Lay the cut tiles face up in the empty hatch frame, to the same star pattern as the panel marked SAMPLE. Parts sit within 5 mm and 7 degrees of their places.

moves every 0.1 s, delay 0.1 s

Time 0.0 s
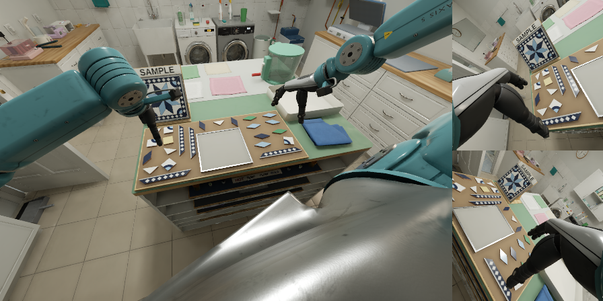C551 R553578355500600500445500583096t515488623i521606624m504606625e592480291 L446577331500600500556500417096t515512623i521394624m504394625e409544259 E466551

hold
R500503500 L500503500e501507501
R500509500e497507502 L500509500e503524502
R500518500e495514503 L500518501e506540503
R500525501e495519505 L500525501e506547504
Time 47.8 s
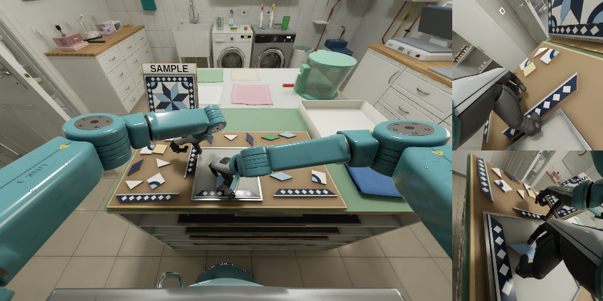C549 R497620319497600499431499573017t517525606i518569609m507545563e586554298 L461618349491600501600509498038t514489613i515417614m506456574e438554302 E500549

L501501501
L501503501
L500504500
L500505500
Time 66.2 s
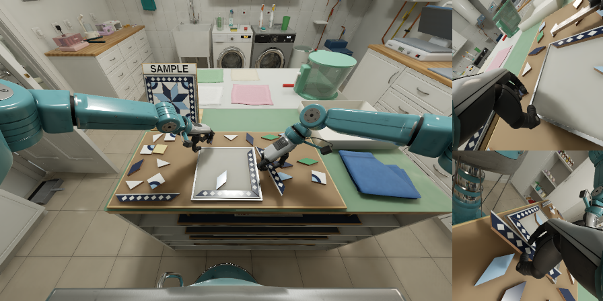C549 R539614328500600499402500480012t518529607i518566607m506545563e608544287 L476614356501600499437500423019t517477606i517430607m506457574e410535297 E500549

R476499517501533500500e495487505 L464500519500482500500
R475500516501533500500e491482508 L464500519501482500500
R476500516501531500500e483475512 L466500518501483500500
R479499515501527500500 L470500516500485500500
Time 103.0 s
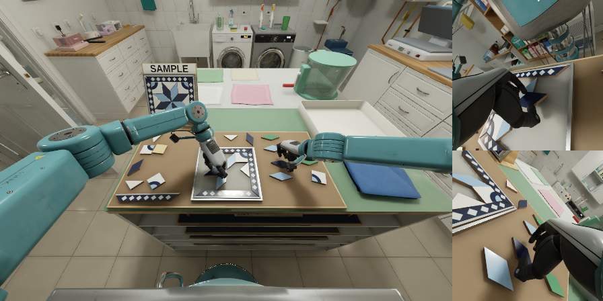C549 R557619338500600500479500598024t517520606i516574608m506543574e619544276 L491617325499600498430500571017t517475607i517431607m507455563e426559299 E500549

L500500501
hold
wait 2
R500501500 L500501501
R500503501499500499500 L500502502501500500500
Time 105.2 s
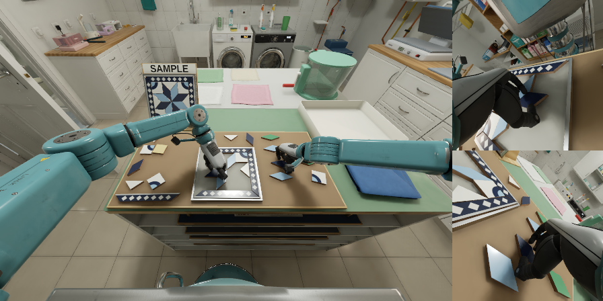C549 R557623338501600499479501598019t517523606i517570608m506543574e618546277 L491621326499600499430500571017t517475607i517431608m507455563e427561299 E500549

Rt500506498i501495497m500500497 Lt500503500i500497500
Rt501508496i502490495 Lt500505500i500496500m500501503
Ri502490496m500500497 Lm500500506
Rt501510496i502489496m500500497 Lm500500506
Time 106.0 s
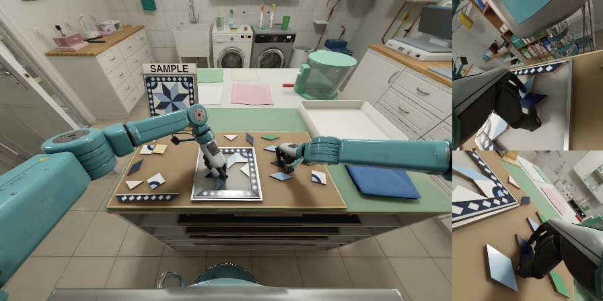C549 R557623338501600499479501598017t517525606i517569607m506543568e618546277 L491619325499600499430500571024t516480607i517426607m507456571e426560299 E500549

R499487500m500500497 L485489498
R494485499500498500500 L471494496500501500500
R487485499500496500500e497490504 L458498495500502500500e465496490
R476486498500491501500m500501498e492491510 L447500493500502499500e457496485
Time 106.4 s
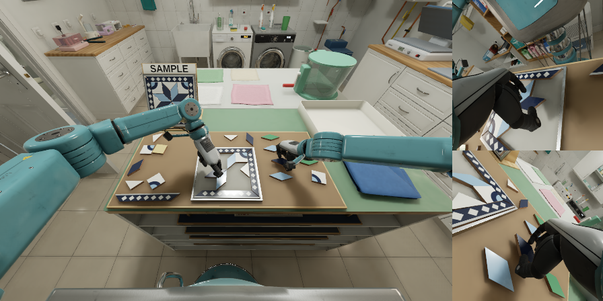C549 R556619338500600500478500598017t517525607i517569607m506543565e618544277 L485615325499600499430500571024t516480607i516426607m506457574e420558298 E500549

R466489497500487501500e487493514 L440500493500502499500e456496481
R457494496500484501500e481497519 L438503492500502500500e458497478
R451498496500483501500e476498523 L439505492500502500500e462497477
R449500496500482501500 L444508492499502500500e468499477
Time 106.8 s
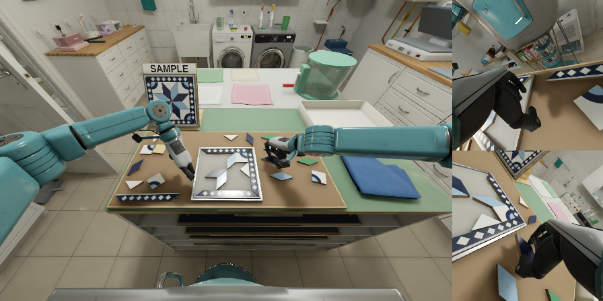C549 R543614337500600500462500592017t517525607i517569607m506544563e614541282 L461615322500600500432500573024t516480607i516426607m506457574e402556290 E500549

R450500496500482501500 L450509493500502500500e475499481
R454502496500483501500 L462509495500502500500
R460505496499485501500 L474508496
R469506497499488501500 L485505498
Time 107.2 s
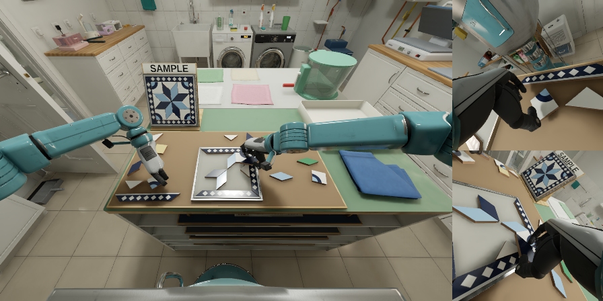C549 R522615335499600499440500580017t517525607i517569607m506544563e602540292 L441618319501600500434500575024t516480607i516426607m506457574e391556282 E500549

R479506498500492501500 L493502499
R488505499500496501500 L497500500
R494502499500498500500
R498500500
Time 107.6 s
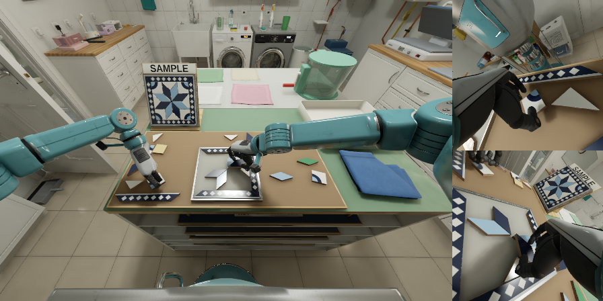C549 R512617334498600498430500572017t517525607i517569607m506544563e595542296 L436619318500600500434500575024t516480607i516426607m506457574e389556280 E500549

hold
L501500500
R500500500
hold
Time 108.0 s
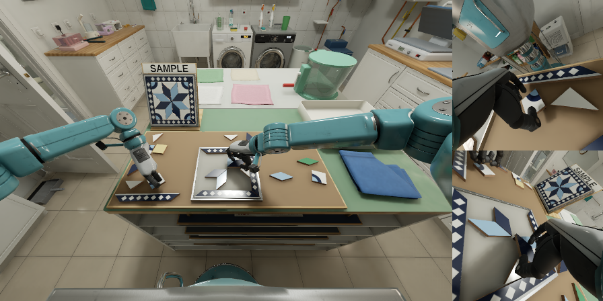C549 R512617334498600498430500571017t517525607i517569607m506544563e594542296 L436619318500600500434500575024t516480607i516426607m506457574e389556280 E500549

hold
L500501500t500504500i500496500
R501501500501499500500 L500502501500501500500
R501503501501499499500 L500504501i500496500
R501504500 L501505501
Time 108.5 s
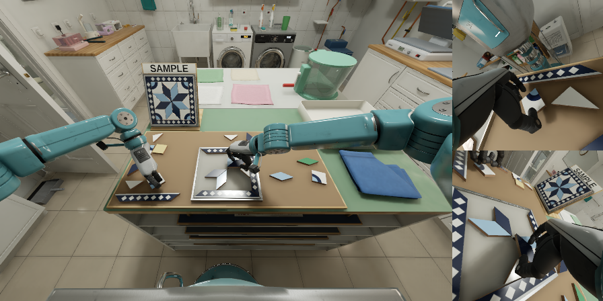C549 R512617334499600499429500571017t517525607i517569607m506544563e594542296 L436620319500600500435500576029t516483607i516423607m506457574e389556281 E500549

R500504500 L501505500
R500504500 L500504500
R500504500 L500504500
R500504500 L500504500
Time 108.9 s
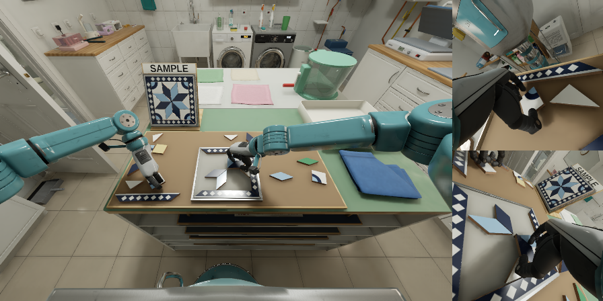C549 R512619334499600499429500571017t517525607i517569607m506544563e594543296 L437622319500600500435500576030t516484607i516422607m506457574e390557281 E500549

R500504500 L500504500
hold
hold
hold
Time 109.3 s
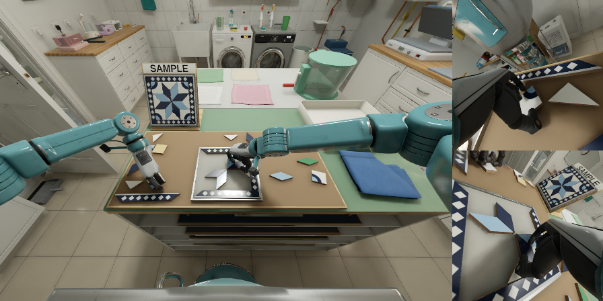C549 R512620334499600499429500570017t517525607i517569607m506544563e594544296 L437623319500600500435500576030t516484607i516422607m506457574e390558281 E500549

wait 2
Rt500508497i501493498 Lt500497500i500503500
Rt500502499i500498499 Lt500495499i500505500
Rt500499500i500501500
Rt500498500 Lt500500499i500501500
Rt500497500i500503500 Lt500496499i500504499m500500499
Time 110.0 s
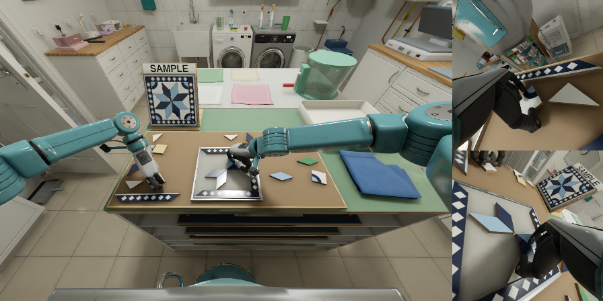C549 R512620334499600499429500570017t517525606i517569607m506544563e594544296 L437623319500600500435500576027t516482607i516424608m506457574e390558281 E500549

Rt499496500i499504500m500499503 Lt500492498i501509497m500500497
Rm500500506 Lt501488498i502512496
Rm500500506 Lm500500497
R500498500t500499500m500500506 Lt501488497m500500497
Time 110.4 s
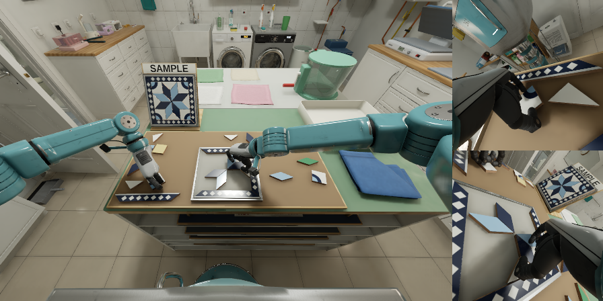C549 R512620334499600499429500571022t517521606i517573607m506544566e594544296 L437623319500600500435500576027t516482607i516424608m507457572e390558281 E500549

R500492500m500500505 L500500500m500500497
R501486500m500500504 L500498500m500500497
R503485502500501500500m500500503 L500492500
R507488504500502500500e504489498 L501487500m500500497
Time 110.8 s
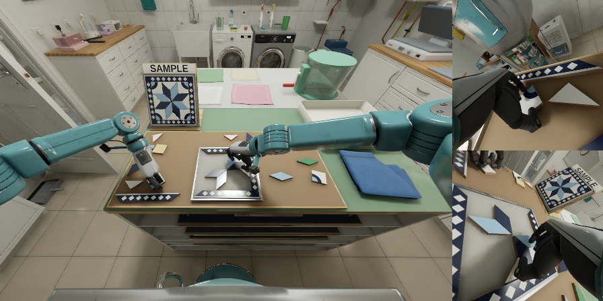C549 R513617334499600499429500571024t517520606i516574607m506544573e595541296 L437622319500600500435500576027t516482607i516424608m507456568e390557281 E500549

R513494508500503500500e506491497 L506485500500498500500
R518498511500504500500 L513485499500496500500
R523500514500506500500 L525487498500492500500m500500497
R526500516500506500500 L536489498500489500500
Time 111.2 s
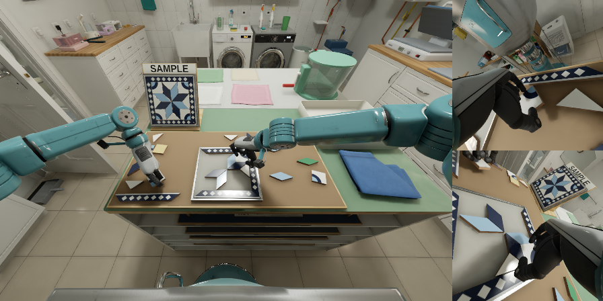C549 R517614337499600499432500573023t517520606i516574607m506544574e597539295 L439617319500600500433500574027t517482607i516424608m507456566e390556281 E500549

R527501516500506500500 L546494498500486500500e509501508
R527501517500507500500 L551498498499484500500m500499499e513501511
R527500516500507500500 L552500497499484500500e515502512
R527499516500507500500 L553500497500484500500
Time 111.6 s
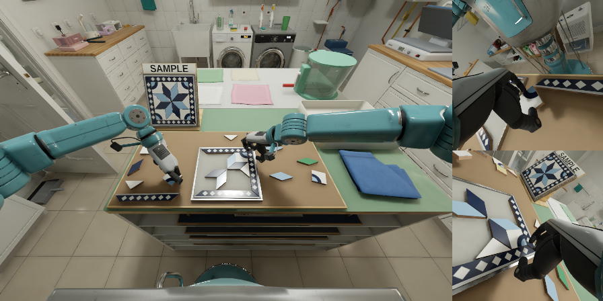C549 R528615344499600499439500579023t517520606i516574607m506544574e602539292 L457614318499600500420500560027t517482607i516424608m507456563e393556284 E500549

R527500516500506499500 L553500497500484500500
R526501517500506499500 L554500497500483499500
R526502517501507500500 L553500498500483499500
R526504516501507500500 L553500498500483500500e526500515
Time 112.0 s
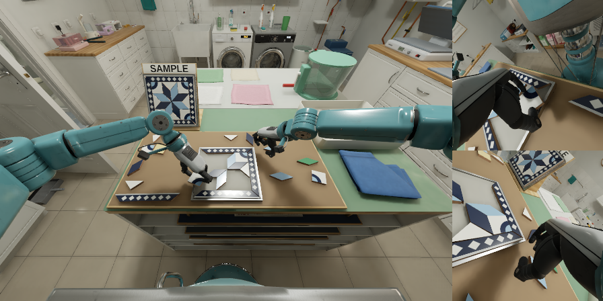C549 R539615351500600499447500585023t517520606i516574607m506544574e605538289 L479614316499600499408499540027t517482607i516424608m507455563e401558289 E500549

R525507515500506500500 L553500498500484500500e528498515
R522510513500505499500 L552501497500484499500e530499514
R516510510500504499500 L548502497500485499500
R511508507500503500500 L543504498500487500500
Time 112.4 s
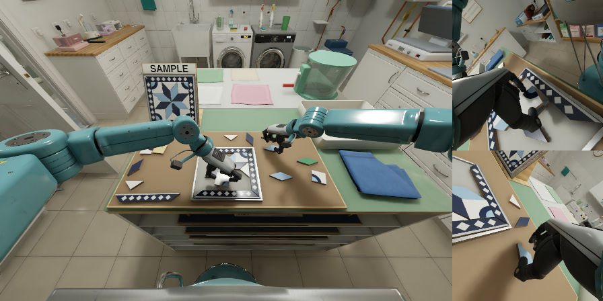C549 R549617357500600500454500589023t517520606i516574607m506544574e607540288 L501615315499600498402499517027t517482607i516424608m507455563e413558296 E500549

R507504504 L533506499500490500500
R504502502 L523506500500493499500
L512505499501495499500
L505503500
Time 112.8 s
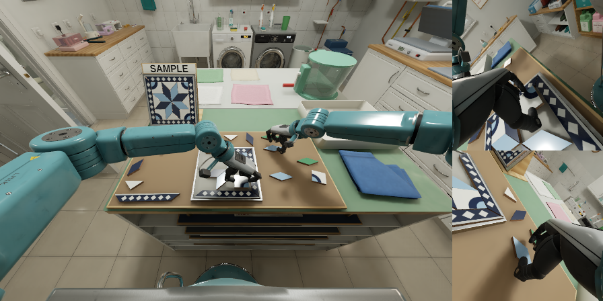C549 R553619359499600500457500590023t517520606i516574607m506544574e607541288 L515617315500600497400500502027t517482607i516424608m507455563e423559299 E500549

hold
L501500500500500500500
hold
hold
